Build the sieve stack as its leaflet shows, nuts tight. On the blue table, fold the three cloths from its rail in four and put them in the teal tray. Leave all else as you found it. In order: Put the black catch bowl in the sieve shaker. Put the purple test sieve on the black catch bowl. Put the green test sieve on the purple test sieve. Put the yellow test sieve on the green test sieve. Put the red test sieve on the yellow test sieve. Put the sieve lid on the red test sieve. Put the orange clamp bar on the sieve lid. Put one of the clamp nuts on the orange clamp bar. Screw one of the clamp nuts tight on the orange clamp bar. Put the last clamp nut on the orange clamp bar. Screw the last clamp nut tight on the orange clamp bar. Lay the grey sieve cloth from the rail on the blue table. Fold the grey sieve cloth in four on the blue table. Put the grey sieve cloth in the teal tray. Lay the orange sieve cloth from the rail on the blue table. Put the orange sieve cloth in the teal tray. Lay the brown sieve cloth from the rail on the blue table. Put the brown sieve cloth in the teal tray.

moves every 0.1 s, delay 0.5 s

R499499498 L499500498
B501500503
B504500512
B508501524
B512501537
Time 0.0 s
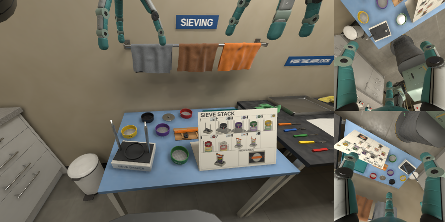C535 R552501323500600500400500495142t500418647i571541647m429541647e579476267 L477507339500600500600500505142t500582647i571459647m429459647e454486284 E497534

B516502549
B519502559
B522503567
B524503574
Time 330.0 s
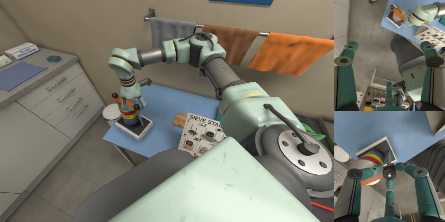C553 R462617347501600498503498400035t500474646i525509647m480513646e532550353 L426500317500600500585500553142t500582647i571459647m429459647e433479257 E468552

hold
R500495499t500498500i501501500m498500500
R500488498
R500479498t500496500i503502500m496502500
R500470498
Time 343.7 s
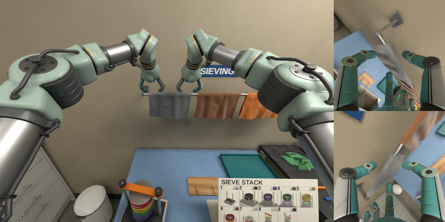C529 R528547403501579561499561421066t500459647i536521646m465521646e568520311 L483547403501579562501438579067t500541647i536479647m464479646e441517310 E500528

R500510502m504498499 L500513502
R501512503m502499500 L499516504
R501514504i498499500m502499500 L500518505
R501514505t500505499i494496499m506496499 L500519506
R500514506501501500500t500500501i499500500m500500501 L500519506
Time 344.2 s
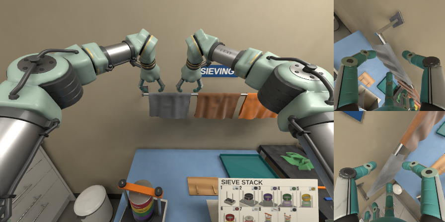C529 R528547403501579561499561421065t500459647i535520646m465520646e568521311 L483547403501579562501438579067t500541647i536479647m464479646e441517311 E500528

R500514507t500503500i496498499m504498499 L500518507
R500515507t500502501i499500501m501500501 L500517508
R500514508t500502500i498499500m503498500 L500516508
R500513508t500505499i493496499m507496499 L499514508
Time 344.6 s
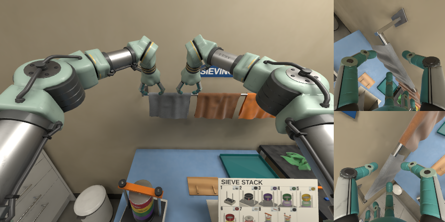C529 R528552405501579561499561421058t500462646i532519646m468518646e568524313 L483553405501579561501439579067t500541647i536479647m464479646e441521312 E500528

R500511507t500502500i499499500m501499500 L500513507
R500508505t500500501m498501501 L500510506
R500505503t500499501i503502501 L500507503
R500502501t500499500m498501500 L499503501
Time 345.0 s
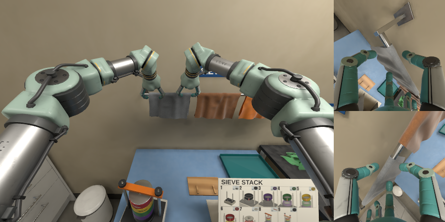C529 R529557408501579562499562421051t500466646i529517646m471517646e567527314 L483560408501579561501439579067t500541647i536479647m464479646e442525314 E500528

R500500499
hold
hold
hold
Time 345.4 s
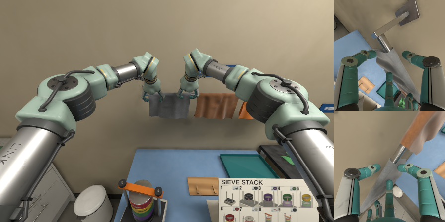C529 R529562411501579562499562421047t500468647i527515646m473516647e565530315 L483565411501579561501439579067t500541647i536479647m464479646e444528316 E500528

L500499497
hold
hold
hold
hold
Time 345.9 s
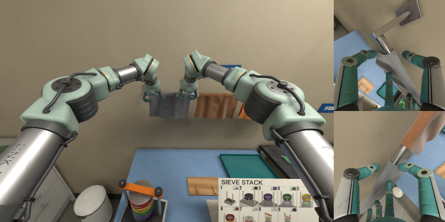C529 R529562412501579562499562421049t500467647i528516646m472516646e565530316 L483566412501579561501438579067t500541647i536479647m464479646e444529316 E500528

hold
L499498497
R500498497
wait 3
R500499497
Rt500504500i497498500m503498500
Rt500503499i496498499m503498499
Rt500503500i498498500m502499500 L500500496
Rt500504500i496498500m503498500 L500501495
Rt500508501i493496501m507496501 L499502494
Rt500511500i490494500m509495500 L499502494
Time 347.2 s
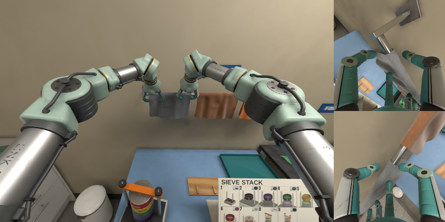C529 R529562411501579562499562421048t500468647i528516647m472516646e565530315 L483565412501579562501438579067t500541647i536479647m464479646e444529316 E500528

Rt500505500i496497500m504498500 L499502495
Rt500506500i495497500m505497500 L500502495
Rt500501499i495497500m504498500 L500502495
hold
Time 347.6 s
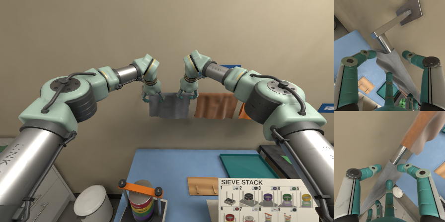C529 R529562411501579562499562421037t500474647i523513647m477513646e565530315 L483566411501579562501438579067t500541647i536479647m464479646e443529316 E500528

Ri495496499m505497500 L500500496
Ri495496499
Ri495496500m505497500
Rt500501499i495496499m505496499
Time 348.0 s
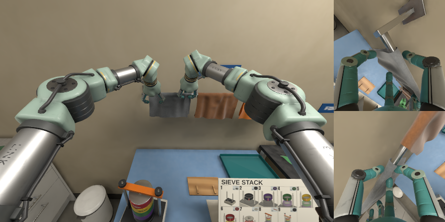C529 R529562411501578562499562422024t500478648i516510647m483510647e565530315 L483567410501579562501438579067t500541647i536479647m464479646e442529316 E500528

Ri494495499m505496499
Ri493494499m505495499
Rt500501500m505495499
Ri493493498m506495499
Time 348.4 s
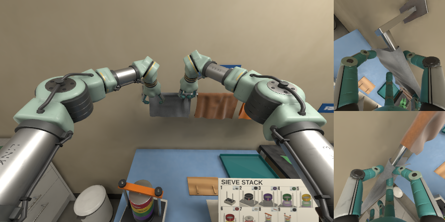C529 R529562411501579562499562421020t500477647i512508648m487509647e565530316 L483567410501579562501438579067t500541647i536479647m464479646e441529316 E500528

Rt500501500i492493498m504496499
Rt500505498i492493495m506494496
Rt500509497i488490492m510492493
Rt500510497i487490491m512491493
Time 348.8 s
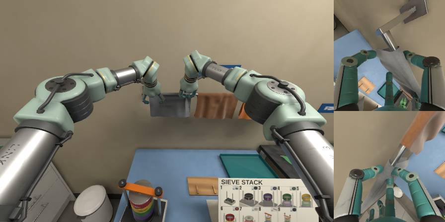C529 R529562411501579562499562421016t500476647i508507649m490508648e565530316 L483567410501579562501438579067t500541647i536479647m464479646e441529316 E500528

R500498499
hold
L500500499
hold
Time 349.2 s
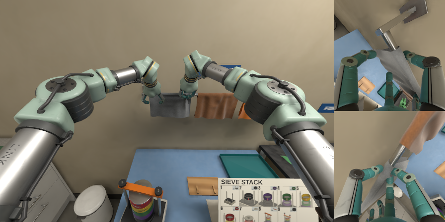C529 R529562411501579562499562421014t500476647i507507649m491507648e565530316 L483567410501579562501438579067t500541647i536479647m464479646e441529316 E500528

hold
hold
hold
hold
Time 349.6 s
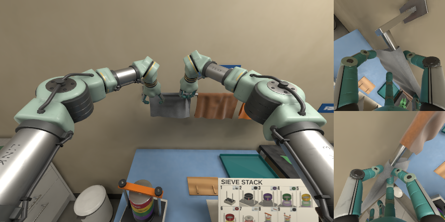C529 R529562411501579562499562421014t500476647i507507649m491507648e565530316 L483567410501579562501438579067t500541647i536479647m464479646e441529316 E500528

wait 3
L499499497
hold
L499498497
L499498497
hold
L499499497
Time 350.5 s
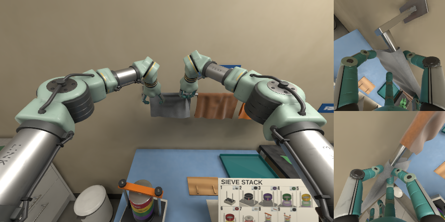C529 R529562411501579562499562421014t500476647i507507649m491507648e565530316 L483568410501579562501438579067t500541647i536479647m464479646e442529316 E500528

hold
L500499497
L500499496
Lt500498500
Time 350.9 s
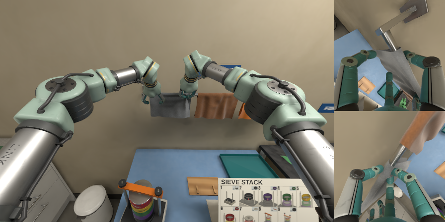C529 R529562411501579562499562421014t500476647i507507649m491507648e565530316 L483567410501579562501438579067t500542647i536479647m464479646e441529316 E500528

hold
R500499498 L499499498
Lt500496499
hold
Lt500496499
hold
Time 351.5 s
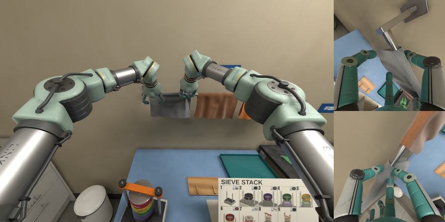C529 R529562411501579562499562421014t500476647i507507649m491507648e565530316 L483568409501579562501438579068t500543647i536479647m464479646e440529316 E500528

Lt500496500
Lt500495500
L500497497
L500496497t500495499
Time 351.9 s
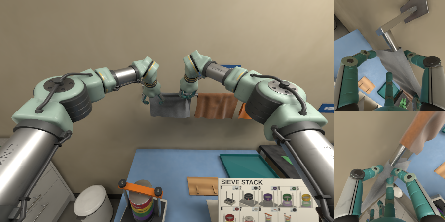C529 R529562411501579562499562421014t500476647i507507649m491507648e565530316 L483567409501579562501438579067t500542647i536479647m464479646e440528316 E500528

L500495496
L500494496
L500494495
L500494495
L499495495
L499496495
L499496495
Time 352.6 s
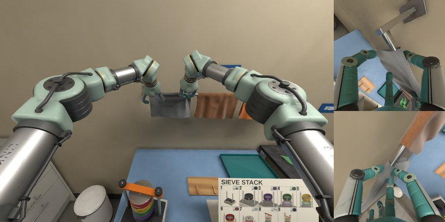C529 R529562411501579562499562421014t500476647i507507649m491507648e565530315 L483566409501579561501439579067t500541647i536479647m464479646e441528315 E500528

L500496494
L500496494
L500497494t500497499
L499498494
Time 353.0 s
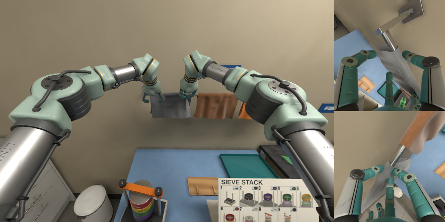C529 R529562411501579562499562421014t500476647i507507649m491507648e565530316 L483565408501579562501438579066t500541647i536479647m464479646e440527315 E500528

L499498494
Lt500498500
hold
Lt500499500
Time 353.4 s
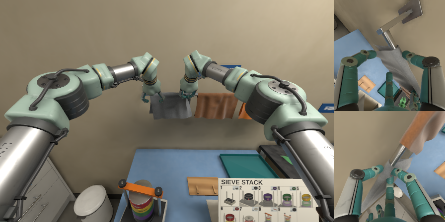C529 R529562411501579562499562422014t500476647i507507649m491507648e565530316 L483564407501579562501438579066t500540646i536479647m464479646e439526315 E500528

hold
Lt500500501
hold
hold
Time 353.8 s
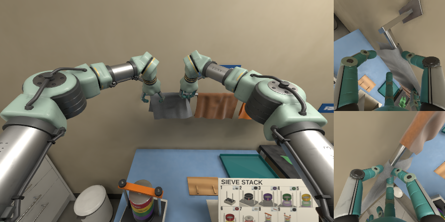C529 R529562411501578562499562422014t500476647i507507649m491507648e565530316 L483563406501579562501438579066t500540646i536479647m464479646e438525314 E500528

Lt500500499
Lt500500499
hold
L500499498
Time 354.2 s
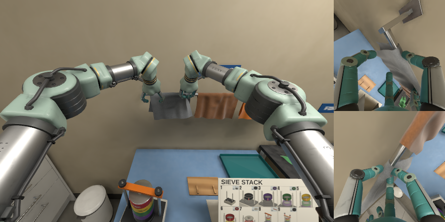C529 R529562411501578562499562422014t500476647i507507649m491507648e565530316 L483563406501579562501438579066t500540647i536479647m464479646e438525314 E500528

hold
hold
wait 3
Lt500500501
L500499500
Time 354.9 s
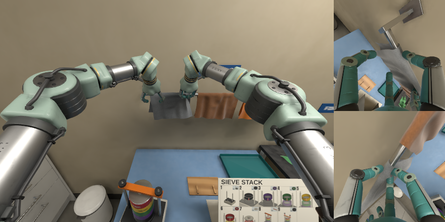C529 R529562411501579562499562422014t500476647i507507649m491507648e565530316 L483564406501579562501438579067t500541646i536479647m464479646e438525314 E500528

L500500501
L500500502
L500500502
L500501502t500500499
L500501501
L500501501
L499501501
L500500501t500496499i495503499m505503499
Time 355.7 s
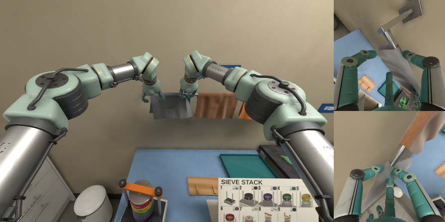C529 R529562411501579562499562422014t500476647i507507649m491507648e565530316 L483564407501579561501439579067t500541647i536479647m464479646e440526315 E500528

L500499501t500497500i497501500m503502500
L501497500t500496500i496502500m503502500
L501497500t500499500
L501497500t500495500i493504499m506504499
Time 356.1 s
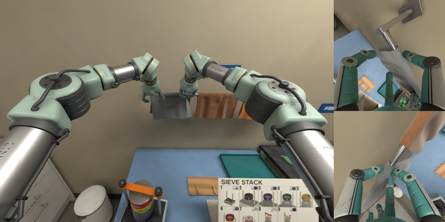C529 R529562411501578562499562422014t500476647i507507649m491507648e565530316 L483565408501579561501439579067t500542646i536479647m464479646e441527315 E500528

L501497501i496502500m504502500
L501498501i497502500m504502500
L501497501t500496501i497502501m503502501
L501497500t500496501
